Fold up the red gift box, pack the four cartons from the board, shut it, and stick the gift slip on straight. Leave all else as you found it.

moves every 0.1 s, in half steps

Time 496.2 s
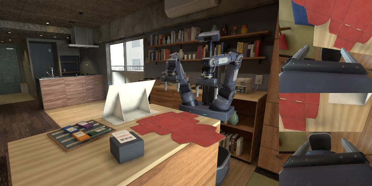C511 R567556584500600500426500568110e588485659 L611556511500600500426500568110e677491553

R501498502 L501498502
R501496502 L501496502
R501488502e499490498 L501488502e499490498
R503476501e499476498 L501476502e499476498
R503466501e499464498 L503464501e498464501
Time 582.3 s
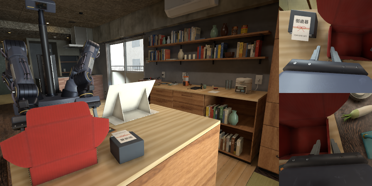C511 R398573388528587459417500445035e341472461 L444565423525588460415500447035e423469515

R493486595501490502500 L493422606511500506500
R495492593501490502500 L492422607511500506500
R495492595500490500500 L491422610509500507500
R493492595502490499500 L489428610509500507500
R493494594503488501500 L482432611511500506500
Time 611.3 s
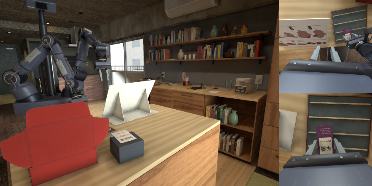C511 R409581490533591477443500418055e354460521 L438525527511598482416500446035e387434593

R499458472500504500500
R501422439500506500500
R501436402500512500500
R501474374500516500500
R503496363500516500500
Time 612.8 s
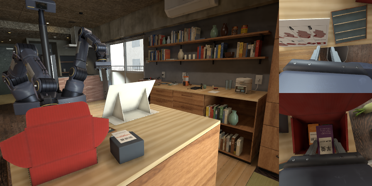C511 R413573397522592467416500445055e349481464 L438525527511598482416500446035e387434593

R506588463
R505592491497500499500
R503570501
R499538503
R497514503
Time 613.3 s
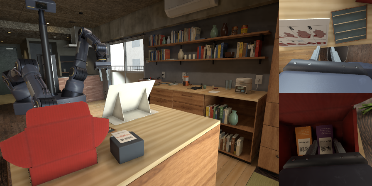C511 R414592392521592466416500446055e352499460 L438525527511598482416500446035e387434593

R499498503
hold
hold
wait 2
R499496503
hold
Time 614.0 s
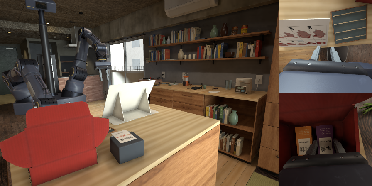C511 R414592392522591466416500446055e352499460 L438525527511598482416500446035e387434593

hold
hold
R498498501500500500514 L482498449499500498500
R498498501500500500511 L467498397497502497500
L463502372495502498500
R497496499 L469508370495500498500
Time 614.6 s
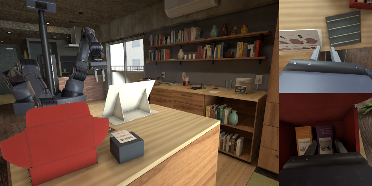C511 R414592392521591466416500446069e353499460 L433525509512597481415500447035e397435586

R498478501 L482518371492500497500
R498458501 L496530372491500495500
R499448503 L508538376489500494500
R496448502 L515544373488500492500
R494448500 L519548376488500492500e553544390
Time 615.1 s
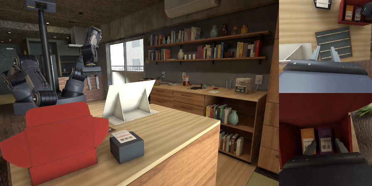C511 R414582392522591466416500446066e351492461 L433534475516595474415500447035e416441559

R490450497 L520552380489500494500
R487452494 L521556386489500494500
R482456492497500499500 L519562388488500492500
R471468488497500497500 L518566391488500492500
R462480481494500496500 L518572391491500493500
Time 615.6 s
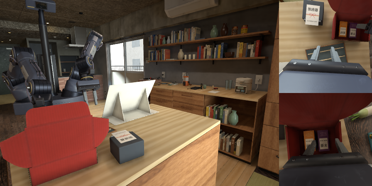C511 R410571390523591464416500446066e347482461 L438550444522591465415500447035e423455531

R454496478494500496500 L518572391491500493500
R455502479492500497500 L520572395491500493500
R455504479491500495500 L520574395489500494500
R458504481493500494500 L519570404491498493500
R471502488 L512544439
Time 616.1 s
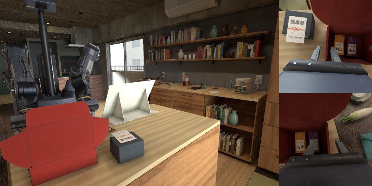C511 R399571384527587459416500446066e341476459 L443570416526587459416500446035e422478507

L505512481497500497500
R499498503498500501500
R499498503
hold
hold
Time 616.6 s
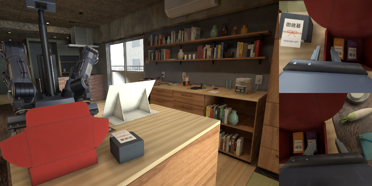C511 R398572384527587458416500446066e340476458 L444572413527587458416500446035e421481505

hold
R499498503 L501498502
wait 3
R506518489500500500467 L506518489
R513538478 L513538478
R514550475 L514550477
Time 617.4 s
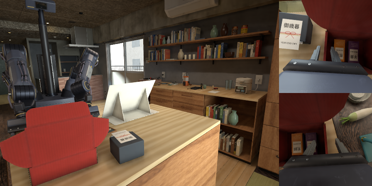C511 R399576381526587458416499446066e342481456 L446576411527587458416500446035e422486503

R512548482 L510548483e505560481
R505544491 L503544492
R502542499 L501544497
R498542501 L501540502
R498540501 L499540503
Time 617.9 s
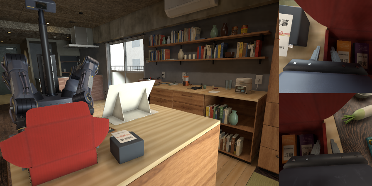C511 R401587378526587458416500446033e344493453 L448587408527587458416500446035e422497500

R499524503 L499524503
hold
hold
hold
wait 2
R498498501500500500492 L496498502500500500492
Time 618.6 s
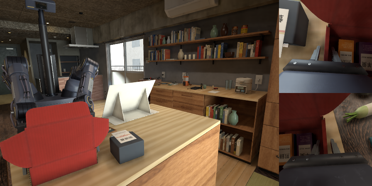C511 R401592378527587458416500446033e345495453 L448592408527587458416500446035e422500499

hold
hold
hold
L499498503500500500492
R499498503500500500492 L499498503500500500492
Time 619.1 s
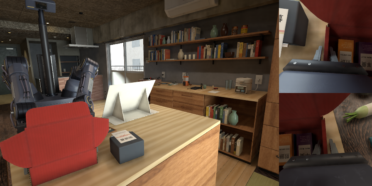C511 R401592378527587458416500446025e344495453 L447592408527587458416500446023e422500499

L499498503500500500492
R499498503500500500492 L499498503500500500492
L499498503500500500493
R498498501499500498496 L499498503500500500495
hold
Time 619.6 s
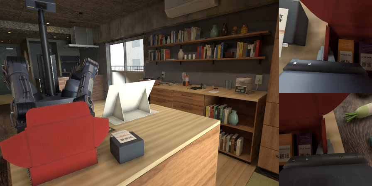C511 R401592378527587458416500446009e344495453 L448592408527587458416500446009e422500499

hold
L498498501500500500496
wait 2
R498476501 L499476503
R499452503 L499452503
R498426505 L498426505
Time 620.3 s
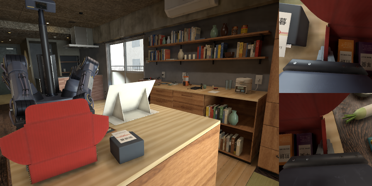C511 R401587378527587458416500446009e344492453 L448587408527587458416500446009e422496500

R495410509 L495412509
R491402515 L491402515
R489398520e488430529 L487398520e504434531
R480402532e485426536 L481402534e502430538
R475406545e476422542 L475406545500500500500e500424543
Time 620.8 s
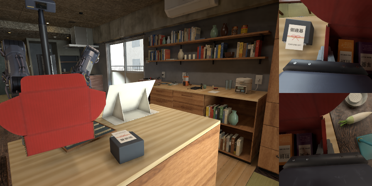C511 R398563382527587458416500446009e339472460 L445563412527587458416500446009e422478508

R468414554e471422544 L470414553
R466420559e468426548 L466420559
R465426562501500502500e464430549 L465426562
R464426564 L463426563
R462424565 L462424565
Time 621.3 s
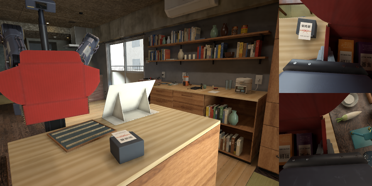C511 R390542398527587458416500446009e329451474 L436542427527586458416500446009e419457523

R460426566 L462424565
R462426565 L464426564
R462426565 L464426564
R462428565 L464428564500500500500
R464432560500500500500 L466430559
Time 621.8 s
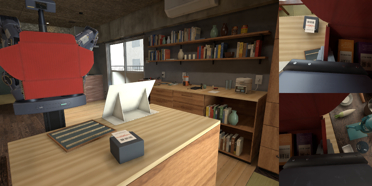C511 R381524413527587458416500447009e314437490 L427524442527586457415500447009e414443543

R477456539 L477454539
R491484515
R499500498501500502500
hold
hold
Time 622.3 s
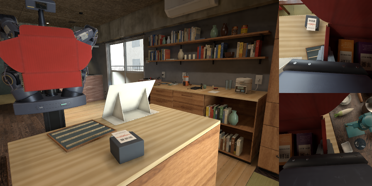C511 R377517419527587458415500447009e309434494 L424517449526587458415500447009e412441548

B496507498
B490518493
B483530488
B477541485
B473548483
